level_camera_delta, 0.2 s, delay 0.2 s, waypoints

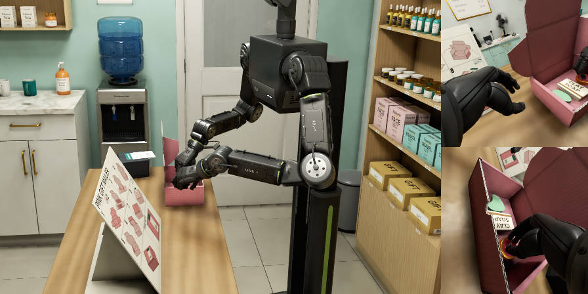R -126 729 1771, -10 99 3, -65 -4 -76, 11, tips 13 28 104, 20 51 105, 5 51 105, -8 34 55, -18 33 50. L -108 660 1534, -13 87 47, 99 17 -3, 28, tips 12 -19 104, 20 -60 106, 5 -60 105, -8 -33 56, -18 -33 50. Base. Camera 768, 0 32 95, 100 -1 0

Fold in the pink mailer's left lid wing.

R499501501501516498501t500500500i500501500m500500500r500500500l500500499 L455504493517495494499t500499500i499500500m500500500r500500500l500500499 B500500500
